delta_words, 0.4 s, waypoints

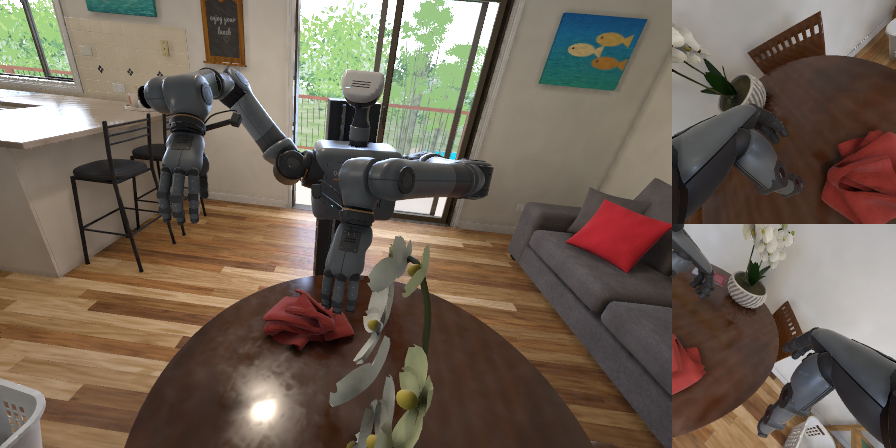R -260 261 560, 0 100 0, 12 0 -99, 96, tips 17 -13 122, 29 106 124, 6 107 125, -18 107 121. L 37 381 475, 6 97 23, 21 -23 95, 63, tips 17 -7 124, 27 -86 125, 6 -86 124, -16 -84 121. Camera 1327, 4 45 89, 100 -9 0

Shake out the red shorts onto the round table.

R right 0 L left 40 down 59 near 2 tipaway 5 cw 6 tipright 1 close 20t500492500i499511500m500512500r500509500
